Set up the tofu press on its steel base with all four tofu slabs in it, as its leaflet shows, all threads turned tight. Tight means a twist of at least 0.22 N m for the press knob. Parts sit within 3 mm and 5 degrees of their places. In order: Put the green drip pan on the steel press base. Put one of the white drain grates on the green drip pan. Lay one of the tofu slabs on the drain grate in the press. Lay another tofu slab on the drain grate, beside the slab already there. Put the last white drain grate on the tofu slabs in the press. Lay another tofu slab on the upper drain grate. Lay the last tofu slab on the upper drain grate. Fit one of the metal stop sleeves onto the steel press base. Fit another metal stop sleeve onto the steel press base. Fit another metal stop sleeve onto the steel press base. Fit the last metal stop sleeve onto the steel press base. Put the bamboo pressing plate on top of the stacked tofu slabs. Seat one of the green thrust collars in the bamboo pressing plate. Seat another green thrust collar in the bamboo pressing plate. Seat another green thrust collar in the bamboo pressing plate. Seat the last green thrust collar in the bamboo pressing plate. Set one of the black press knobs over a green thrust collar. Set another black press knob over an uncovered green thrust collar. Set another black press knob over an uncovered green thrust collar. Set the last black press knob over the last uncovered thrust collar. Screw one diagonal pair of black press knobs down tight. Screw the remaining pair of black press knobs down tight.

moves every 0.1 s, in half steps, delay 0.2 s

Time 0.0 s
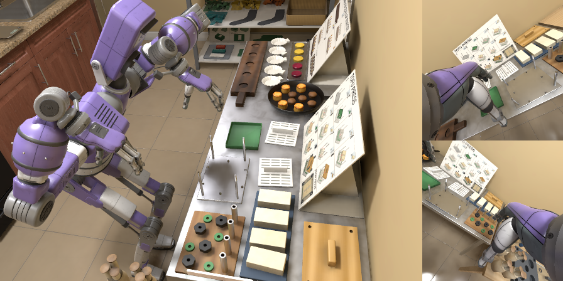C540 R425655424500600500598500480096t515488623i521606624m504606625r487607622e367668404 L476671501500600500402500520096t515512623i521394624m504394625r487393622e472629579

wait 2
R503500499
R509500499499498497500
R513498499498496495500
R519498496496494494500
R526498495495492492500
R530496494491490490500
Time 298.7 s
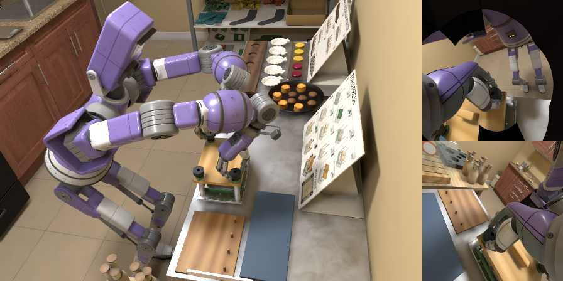C540 R499696448500600499403500477029t512524624i524568625m506568625r490543555e453638444 L480696497499600499597501523029t516476624i524432626m505433625r490458556e485664566

R501500498502488501500t501498500i500502500m500502500 L500500500501486498500t499500500i500497500m500497500
R501502498502444501500t501497500i500503500m500502500e492492488 L500502500501442498500t500501499i500497500m500496500e494494554
R500500500502404501500t501495500i500506500m500506499r500499503 L501502503501404498500t499505499i500494500m500494500r500501503
R500498504500388500500t502496500m500506500r500499505e474478466 L501500503500390500500r500501505
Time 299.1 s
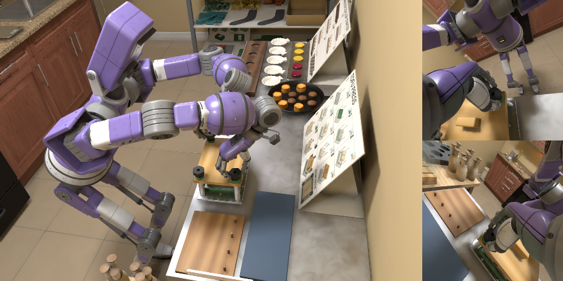C540 R499696447500600499403500474034t512521624i524569625m506570626r490542556e453638443 L480696496500600499596501526034t515479625i524429626m505430625r490458556e485664570

R501498503500388500500t502499500i500504500m500504500r500499505 L499498502500388500500t500503500m501497500r500502506
R502500501501388498500t502500500r500499506 L500500500500384500500t500500501r500501506e465470589
R500500500500392500500 L500500500498388499500r500501505
R497500501500394500500r500500503e456488438 L500498500498392499500
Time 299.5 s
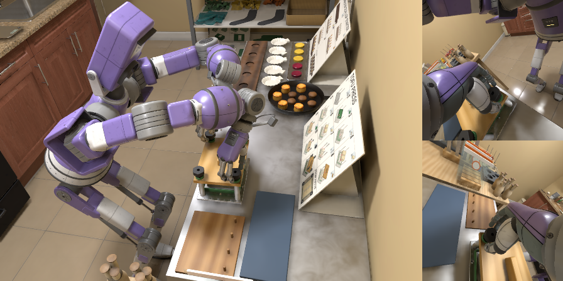C540 R500696447500600500451500413043t514517624i524575625m506576625r490541562e447632435 L480696497500600501550499587043t515483624i524424626m506425625r490460562e479661588

R498500499500400500500e457508428 L498498499498398499500
R501500498500404500500r500500501e456528419 L499500497498402499500
R501502498500402500500e453546411 L500500500498400499500
R500502500502398501500e447558409 L500500500498398499500e510470459
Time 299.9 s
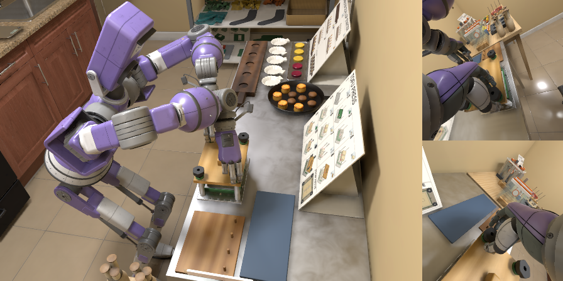C540 R500696447500600499524499403043t514517624i524576625m506576625r490540565e438632421 L480696497500600501476499597043t515482625i524424626m506425625r490460566e474651595

R498500499502392501500 L501498498498392499500
R499500497500388500500 L501500498500386500500
R499502497500388500500 L501500498500386500500e513450389
R501502498500392500500 L498500499503390499500e504448386
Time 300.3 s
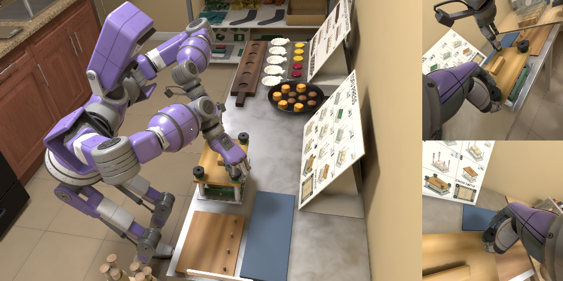C540 R499696448500600499584500446043t514517624i524576625m506576625r490540566e425643404 L480696497499600499416500555043t515482625i524424626m506425625r490460566e477643582

R501500498502396501500 L500500500503394499500e493450390
R503500499503420499500 L500498500503418499500
R503500499503458499500 L500500500503456499500
hold
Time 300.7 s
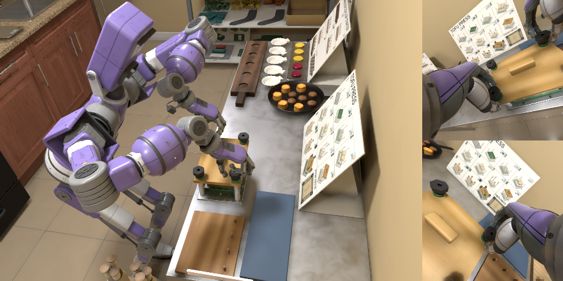C540 R499696447500600498598500520043t514517624i524576625m506576625r490540566e416650396 L480696497500600499402500481043t515482625i524424626m506425625r490460566e477634562

hold
L499500502
hold
R500500500502498501500
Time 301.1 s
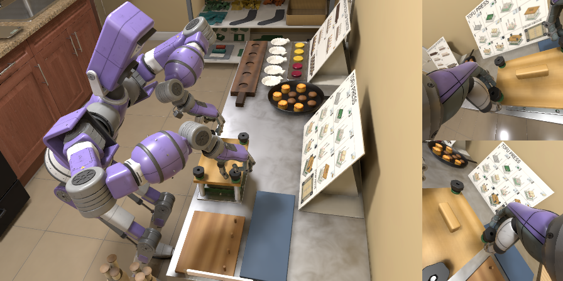C540 R500696447501600499595499530043t514517624i524576625m506576625r490540566e415651396 L480696497501600500404501470043t515482625i524424626m506425625r490460566e477634560

R500500500500480500500
R500500500500464500500t501503500i500498500m500497500 Lt500496500i500504500m500502501
R500500500500472500500t501505500i500496500m500495500 L500500500499502502500t500494500i500506500m500505501
R500500500500490500500i500496500 L500500500499504502500i500506500m500505500
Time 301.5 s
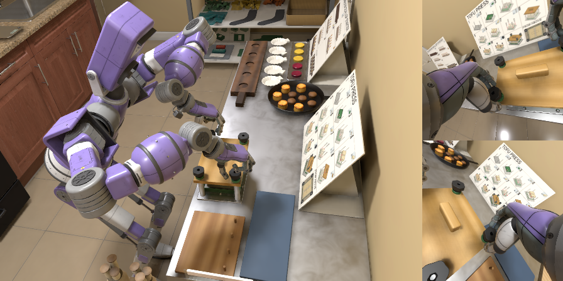C540 R499696447501600499592500538043t514518624i524576625m506576625r490540566e415652395 L480696497501600500404501471043t515482625i524424626m506425625r490460566e477634560

R500500500500502500500t500504500i500496500m501495500 L500500500500504500500t500495500i500506500m500506500
R500500500500504500500t500503500i500496500m501495500 L500500500500504500500t500499499i500502499m500502499
R500500500500506500500t500503500i500496500m500496500 L500500500500506500500t501492498i499504498m500504498r500500499
R500500500500508500500t500499500i499500500m500499500 L500500500500508500500t501485496i499507498m500506497r500500497
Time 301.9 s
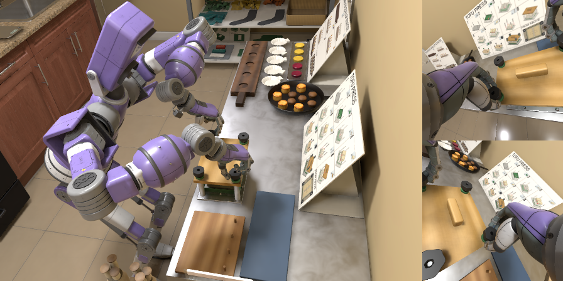C540 R499696447501600499589500545033t515522624i524571625m506570625r490540566e416653395 L480696497500600500404500473031t515477625i524430626m506430626r490460566e477634561

R500500500500514500500t501507499i499498500m499497499r500500499 L498500499500514500500t501482495i499510498m500508497
R500500500500524500500t501515497i499494499m500494498r500500497 L498498499500522500500r500500497
R498500499499552502500t502518496i499492498m500491497 L500498500500534500500t501489498i499507499m500505499r500500497
R498500499499582502500m500492497r500500497e521488512 L501498498498546499500
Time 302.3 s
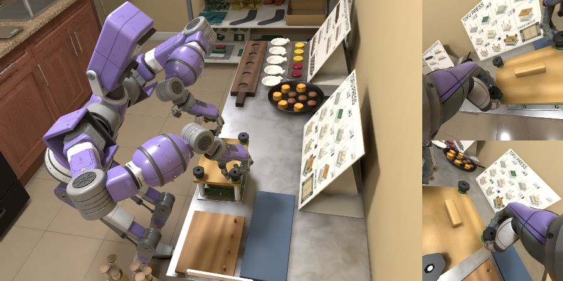C540 R500696447501600500593500538031t515523624i523570625m506568626r490540565e416652395 L480696497500600500402500481028t515475624i524431625m507431625r490460563e477635563

R499500502500600500500t502518495i499490497m499490496r500500497 L500498500498568499500r500500497e498516572
R501500503501610498500 L500500500500594500500r500499497
R502500501500614500500i499490498r500500497 L500500500500610500500
R502500501498614499500t503518495m500491497e577464566 L498500499500612500500t501486497i499508498m500506498r500499498e487554600
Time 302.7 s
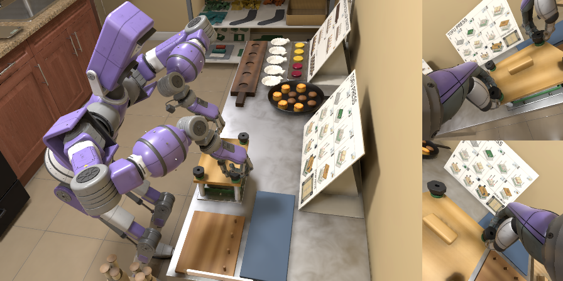C540 R499696447500600500598500479028t514525624i524569625m506567625r490540561e422648400 L480696497500600500402500522029t515475624i523431626m506431625r490460559e477639577

R502500501498610499500t504519495r500501497e574460576 L498500499500610500500t501485496i499509498m499507498r500499498
R502500501498606499500 L498500499500606500500t502484496i499510498
R503500499500600500500e560480573 L500500500499600502500r500499499
R503500499499598502500t506519495i499493498m500493498r500501498e551476573 L501500498499598502500t502485496r500498500
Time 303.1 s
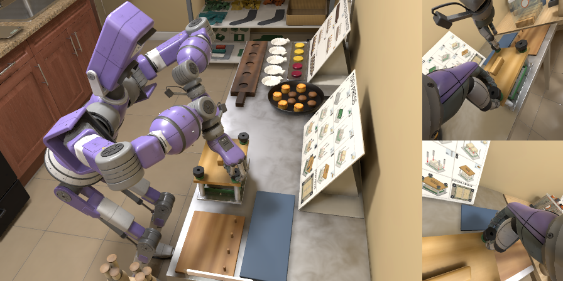C540 R499696447501600500553500415028t513524624i524567625m506566625r490541558e437641414 L480696497500600501447500585028t514475624i523431626m506431625r490458556e475650594

R503500499499602502500e544470579 L501500498500602500500e522562483
R503500499500608500500t506518496i499494498m500494498r500501499e541478578 L498500499500608500500
R503500499500614500500r499501500e538492573 L498500499500614500500t502486497i499508498m501506498
R503500497500614500500t506517496e534506561 L498500499500614500500
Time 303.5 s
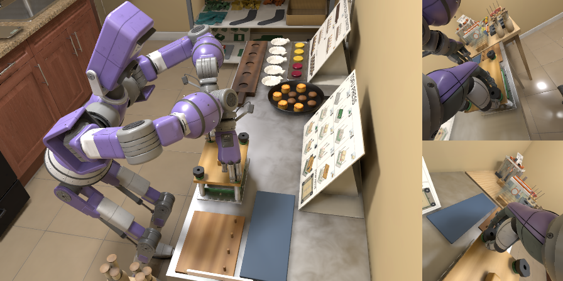C540 R499696448500600500485500401028t513523624i523567625m506566625r490542556e446636429 L480696497500600500515500599028t514475624i523431626m505432625r490457556e478661591

R503500497500614500500e530510555 L498500499500614500500
R501500496500614500500e525508551 L498500499502614501500t502487497m500505498
R501500496500606500500t505513497i500495499m500495498e518506541 L498500499502606501500t501491498i500505499m500504499e516496403
R503500497500568500500t501504500i500499500m500498500 L498500499503568499500t500497500i500501500m500501500
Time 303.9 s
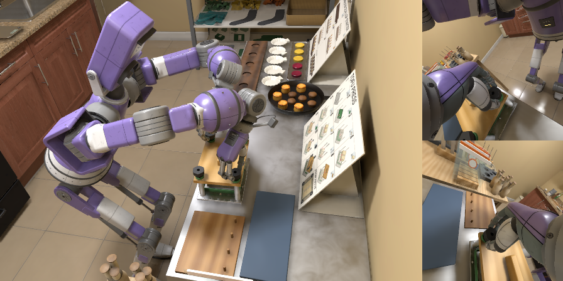C540 R499696448500600500418500443029t513524624i523568625m506567625r489543556e452638441 L480696497500600499582501557029t514475624i523431626m506432625r490456556e484665573

R501500496501530498500t500499500i500501500m500501500 L497500501501530498500t499500500i500499500m500499500
R501500496501510498500t501498500i500501500 L499500502501510498500t500501500i500498500m500498500
R501500498501494498500t501498500i500502500m500501500 L500500500503494499500i500497500m500497500
R501502498502452501500t501498500i500503500m500502500e496492494 L501502498503452499500t500501499i500497500m500497500
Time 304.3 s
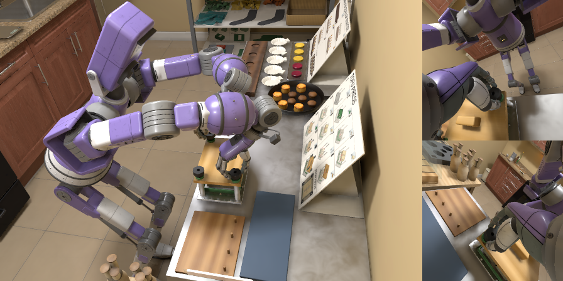C540 R499696447500600499402500481031t511522624i524568625m505569626r489543556e454639443 L480696497499600499598501519032t514478625i523431626m506432625r490456556e485665565

R500500500502410501500t501495500i500505500m500507500r500499502 L500502500501410498500t500504500i500494500m500494500r500501502
R501500503500390500500t502496500i500505500r500499505e479476472 L500500504501390498500t500505500r500502505e479488603
R500498504500386500500t502498500m501504500r501497506 L499498504500386500500t500503500i500497500r500503507
R500498500500386500500r501498506 L500498500498384499500r500502506e466470592
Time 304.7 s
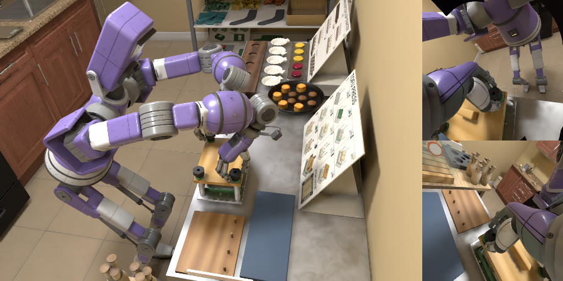C540 R499696447500600500418500443040t513519624i524573625m505574626r489542557e451635440 L480697496500600500583500556040t514481624i524425626m506426625r490457557e483664578

R500498500500390500500i500501500r500499505 L501500498498388499500t501499500r500501504
R500500500500394500500r500500503e457490438 L500500500497392501500r500500503
R500500500500400500500r500500502e458510426 L498500499497398501500
R499502497500404500500e456526419 L498498499498402499500
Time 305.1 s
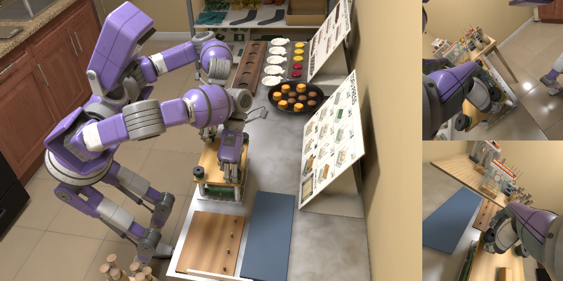C540 R500696447500600500485500401043t515517624i524575625m506576626r490540565e442630430 L480696497500600501516499599043t515482624i524424626m506424625r490460564e477657593

R498500499500402500500e453542411 L500498500498400499500
R498502499500400500500e449558410 L500500500498398499500
R501500498500394500500e440560412 L501500498500392500500
R501502498500392500500 L501500498500390500500
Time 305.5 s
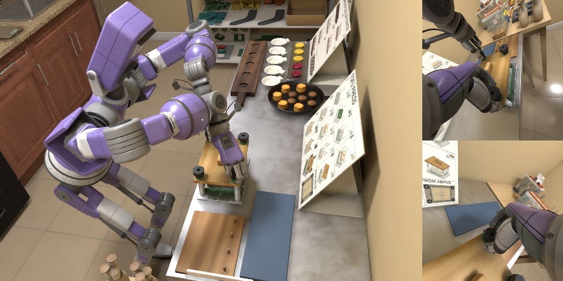C540 R499696448500600499554500416043t515517624i524576625m506576626r490540566e433638412 L480696497500600500447500585043t515482624i524424626m506424625r490460566e475647592

R501500498502388501500 L501498498501388498500
R498502499502390501500 L500500500503390499500e506454384
R501500498502394501500 L500500500503392499500
R501500498502412501500 L498500499503410499500e497474409
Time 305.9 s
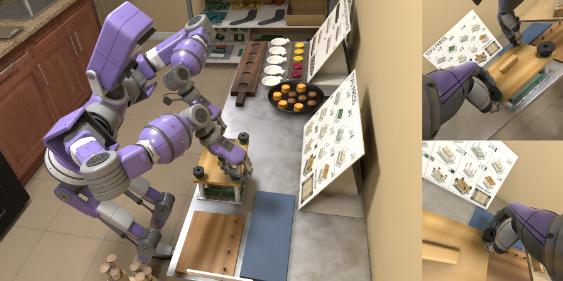C540 R499696448500600499598500480043t515517624i524576625m506576626r490540566e419648398 L480696497500600499402500522043t515482624i524424626m506424625r490460566e477637572

R503500499503450499500 L498500499502448501500
L499500502502482501500
hold
hold
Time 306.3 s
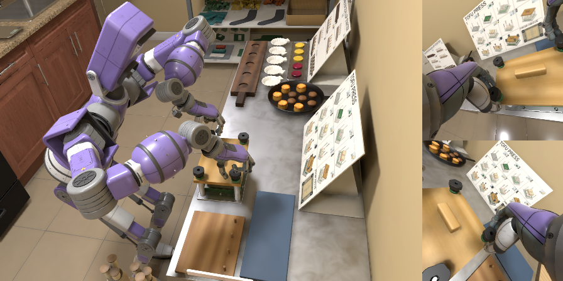C540 R499696447501600499596499530043t515517624i524576625m506576626r490540566e416652395 L480696496500600499404500471043t515482624i524424626m506424625r490460566e476633560

hold
R501502498500490500500t500502500i500499500m500498500 L501500498500502500500t500498500i500503500m500502500
R500500500500480500500t500505500i500496500m500494500 L500500500500504500500t500495500i500506500m500505500
R500500500 Li500506500m500505500
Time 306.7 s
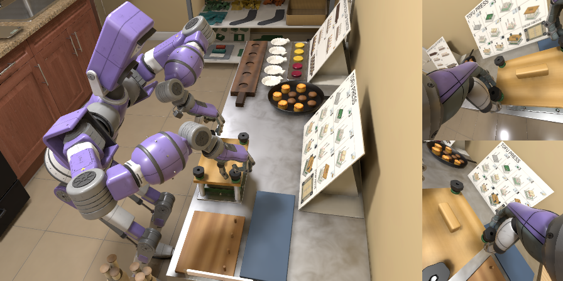C540 R499696447501600500595499530043t515517624i524576625m506576626r490540566e416652395 L480696497500600500404500471043t515482624i524424626m506424625r490460566e476633560

Rt500504500i500496500m500494500 L500500500500502500500t500495500i500506500m500505500
R500500500499504502500t500504500i500496500m500495500 L500500500500504500500t500496500i500505500m500505500
R500500500499508502500i500496500 L500500500500508500500t500496500i500501500
R500500500500514500500t500499500i500496500m500499499e497490501 L500500500500514500500t500494499i500505499m500502499
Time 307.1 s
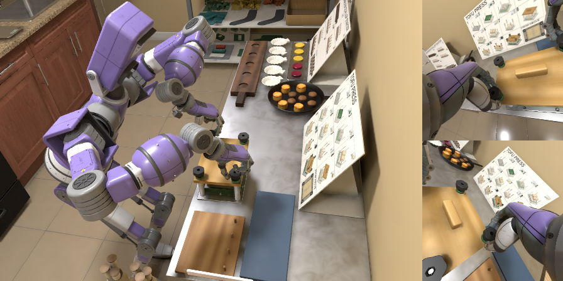C540 R500696447501600500593499538033t515522624i524571625m506569626r490540566e416653395 L480696497500600500404500473032t515477625i524430626m506430625r490460566e476633561

R500500500500524500500t501506499i500498500m500496498r500500499 L498502499500524500500t501487497i499508498m500505498r500500497
R497502501500554500500t502514497i499496499m500493497r500500497e509492505 L498502499500542500500t500489497m500504498
R498502499500584500500 L500500500500562500500i499507498r500500497
R499500502500602500500t502513497i499495499m499493498r500500497 L500500500499584502500r500500497e498526587
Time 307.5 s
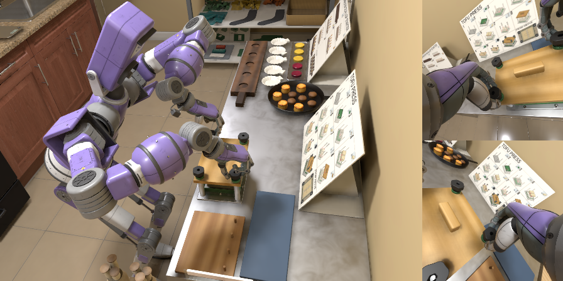C540 R500696447500600499597500524030t514523624i524569625m507568625r490540565e416651396 L480696497500600500401500486029t516475624i524431626m506431625r490459564e477635565

R502500501500610500500t503514497i499493499m499492498r500500497 L500500500499602502500i499508498m500505498
R502500501498612499500t503516496i499493498m499491497 L500500500500608500500t501488497m500506498r500500497
R502500501498612499500t503517496i499493498r500500497 L500500500500612500500t502485497i499510498m500507498r500500497e487556594
R502500501498608499500r500501497e574468576 L500500500500608500500t502483495i499511497m500508497
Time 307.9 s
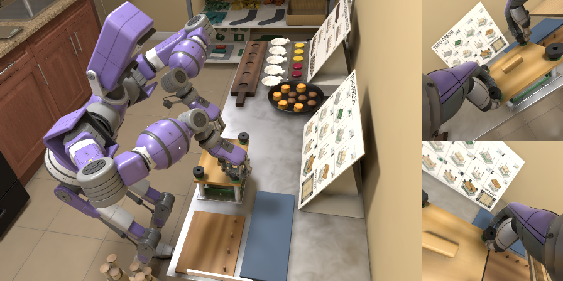C540 R499696447500600500588500453028t514524624i524568625m506567625r490540561e427645404 L480696497500600500412500547029t515475624i524431626m506431625r490459561e476643584

R503500499500600500500m501493498 L500500500497600501500r500499497
R503500499500598500500e557478574 L498500499497598501500t502484496
R503500499499598502500t504517496i499495499r500501498e548472576 L498500499500596500500m500507498e515558499
R503500499497598501500e542468581 L500500500500598500500t502483496r500499499
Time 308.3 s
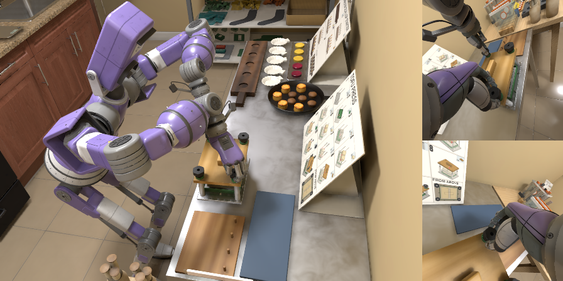C540 R499696447501600501532500405028t513523624i523568625m506566625r490541558e440640418 L480696497500600500468500595028t515475624i524431625m506432625r490459557e475653595

R503500499498604499500e538484573 L500500500500604500500
R503500497500610500500t506516497i499496499m499493498r500501499e536496568 L498500499500610500500
R503500497500610500500e534510556 L498500499500612500500
R501500496500612500500t506515497e527508551 L498500499500612500500t502484496i498510498r500499500
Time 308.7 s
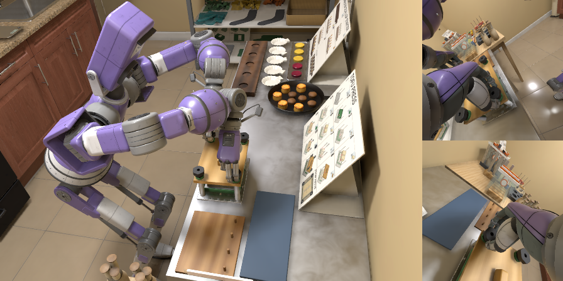C540 R499696448500600500461500408029t512524624i523568625m506567625r490542556e448637433 L480696497500600500539500592028t515475624i524431625m506432625r490458556e480662587

R501502496500614500500r500501500e526510549 L498500499500614500500
R501500496500598500500t504509498i500497499m500496498e516506536 L498500499503598499500t502490498i499506499m500504499e516498410
R501500496501562498500t501502500i500499500m500499500r500499500 L498500499503562499500t500497500i500501500m500501500r500501500
R501500496501526498500t500499500i500501500m500501500r500499500 L498500499503526499500t499500500i501499500m500499500
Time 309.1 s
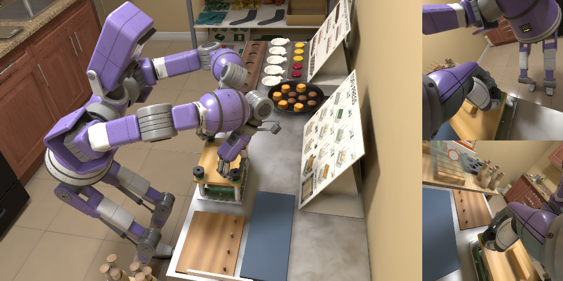C540 R499696448500600499407499462029t513524624i523568625m505567626r490543556e453638443 L480696497500600499593501537028t515476624i523432626m506432625r490457556e485665569

R501500498500508500500t500498500i500502500m500501500 L499500502501508498500t499500500i501498500m500498500
R501500498500492500500t500498500i500502500m500502500 L500500500501492498500t499500500i500497500m500497500
R501502498500448500500t500498500i500503500m500502500e493492491 L500502500501448498500t499501500i500497500m500496500e495494547
R500500500500408500500t501495500i500506500m500507500r500499502 L500502500503408499500t499504499i500495499m500494500r500501502
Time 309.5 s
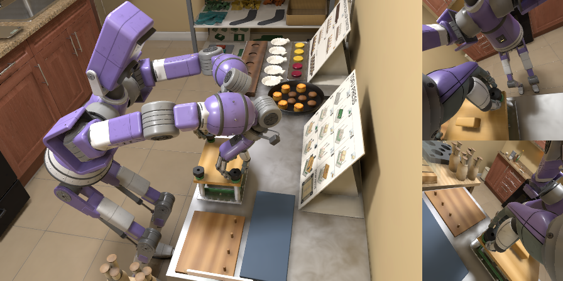C540 R499696447500600499402500481033t512522624i523570625m505569626r490542556e454638443 L480696497500600499598501518032t515478625i524430626m506431625r490458556e485665566

R500498504500390500500t502496500i500504500m501506499r500499505e477476472 L501500503500388500500t500505499i500496500r500501505e478488601
R499498502500388500500t502498500i500503500r500499505 L499498502500384500500t501503500i500497500r500501507
R500500500500386500500m501501500r500499506 L500498500498384499500
R500500500500390500500r500499505 L500500500498388499500r500501505e465464572
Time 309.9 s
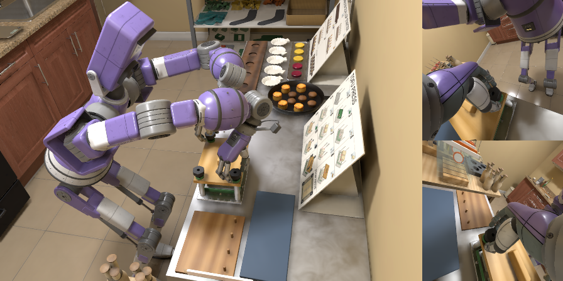C540 R499696447500600499433500426043t514517624i523575625m506576625r490541559e449634437 L480697497501600501568499574042t514482624i524425625m506425625r490459559e481662584

R499500502499394502500t501500500r500499504e456488438 L500500500497392501500t500499500
R500500500499400502500e457508428 L498500499497398501500
R501500498502402501500r500500501e455528416 L498500499498402499500r500500501
R500500500502404501500e453544411 L500498500499404497500
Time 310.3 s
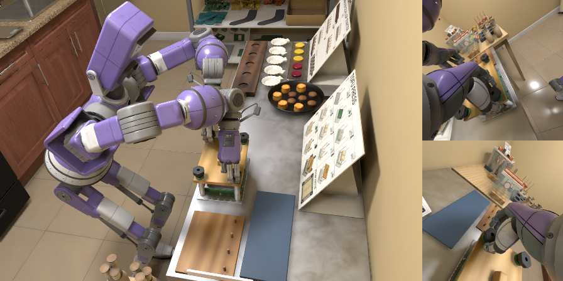C540 R499696448500600499505499400043t515517624i523575625m506576626r490540565e440631425 L480697497500600501495499600043t515483625i524425625m506424625r490460565e475653595

R498500499500398500500e447556409 L500498500500396500500e510470459
R499502497500396500500e439560414 L501500498500392500500
R501502498500390500500 L501500498498388499500
R499502497502388501500 L501498498501388498500
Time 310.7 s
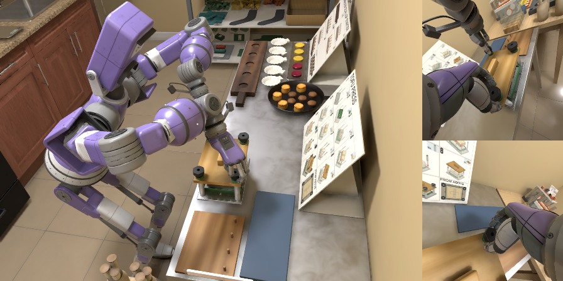C540 R499696448500600499570499429043t515517624i523575625m506576626r490540566e429641407 L480697497499600500430499572043t515482624i524425625m506424625r490460566e476646588

R498500499502390501500 L500500500503390499500e506452384
R501500498502396501500 L500500500503392499500e496452389
R503500499503414499500 L500500500503412499500
R503500499503454499500 L500500500503452499500
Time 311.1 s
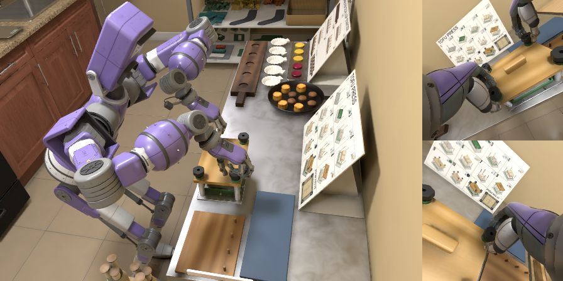C540 R499696448500600498600500500043t515517624i523575625m506576626r490540566e417650397 L480696497500600499400500501043t515482624i524425625m506424625r490460566e477636566

hold
hold
hold
R499502497502488501500t500505500i501496500m500494500 L498500499500496500500t500495500i500505500m500505500
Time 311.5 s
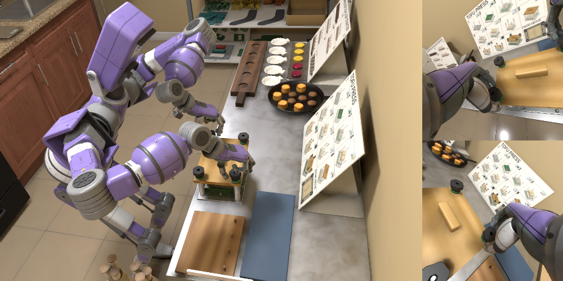C540 R500696448501600499596500530043t515517624i523575625m506576626r490540566e416652396 L480696497501600500404501471043t515482624i524425625m506424625r490460566e477635560

R501502498502476501500 L498500499499494502500
R500500500500480500500t500505500i500496500m500494500e500500500 L500500500t500495500i500505500m500505500
R500500500500494500500t500504500i500496500m500495500 L500502500500500500500t500496500i500505500m500505500
R500500500500504500500t500504500i500496500 L500500500500504500500t500496500
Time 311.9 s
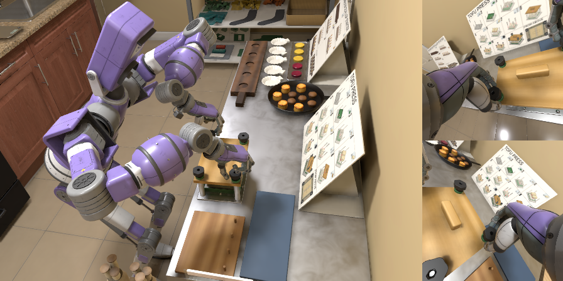C540 R500696447501600500592499539035t515521624i524572625m506571626r490540566e416653395 L480696497500600500405500468034t515478624i524429625m506429625r490460566e477635560

R500502500500508500500t500499500i500496501m500499500 L500500500500508500500t500497499i499502499m500501499
R500500500500514500500t500504499i499499500m500497499 L500500500500514500500t500490498i499505499m500503499r500500498
R500500500499526502500t501512498i499496499m500494498r500501498 L500500500500524500500t501484496i499508498m500507498r500500497
R498502499499554502500t502519495i499494497m500491496r500500497 L500500500500546500500t501482495i499510497m500508497r500500497e499506540
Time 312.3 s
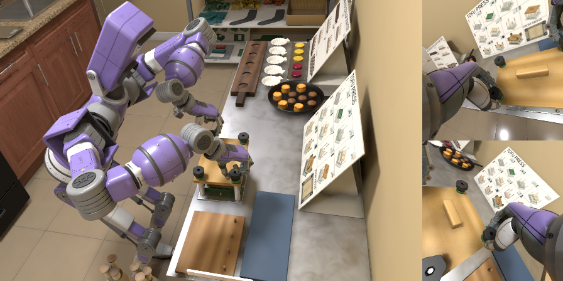C540 R500696447501600500593499537032t515522625i524569626m506569626r490540566e415652395 L480696497500600500404500472031t515477624i524430625m506431625r490460566e477635561

R499502502500584500500i499492498r500500497e526484516 L500500500500568500500t501485496i499509498m500507498r500500497
R499500502500602500500t503518495i499491498m499490497r500500497 L500500500500588500500t500488497i499508498m500506498r500500497
R501500503500610500500r500500497 L500500500500602500500r500500497e495540606
R502500501498610499500t503518495i499491498r500500497 L500500500500608500500t501486497i499509498m500507498r500500497
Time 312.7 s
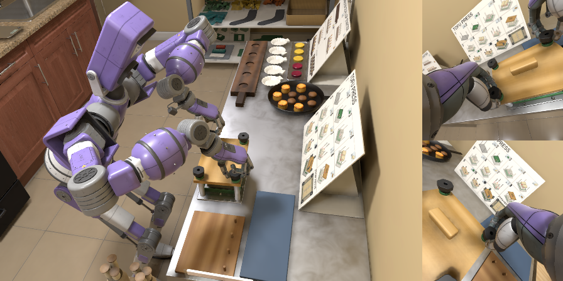C540 R499696447500600500600500492028t514525624i524569625m506567625r490540563e420649399 L480696497500600500400500510028t515475624i524431625m506432625r490460562e477638573

R502500501498614499500r500501497 L498500499500612500500t501484496i499510498m500508498r500499497
R502500501498610499500e574466576 L500500500499610502500t502482495m500509497e486552576
R502500501500604500500t504518496i499493499m500493498r500501497 L500500500497604501500r500499498
R503500499500600500500e558480572 L500500500497600501500r500499499
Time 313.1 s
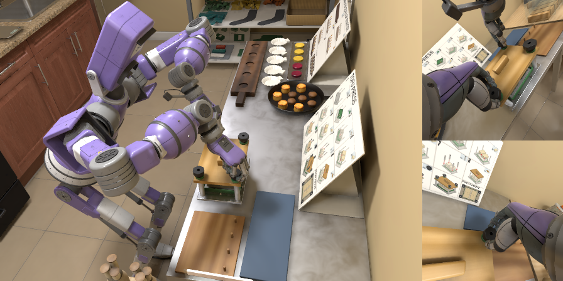C540 R499696447500600500565500424028t513524624i524568625m506566625r490541559e435643411 L480697497500600501435500576028t515475624i524431625m506432625r490459558e475648592

R503500499499596502500t505518496i499494498r500501498e548474575 L498500499500596500500m500508497e513556499
R503500499499598502500t506516497i499496499m500494498e542466581 L498500499500598500500t502484496r500499499
R503500499500606500500t506515497m501495498r500501499e541482576 L498502499500606500500
R503500499498612499500e539496571 L498500499500612500500
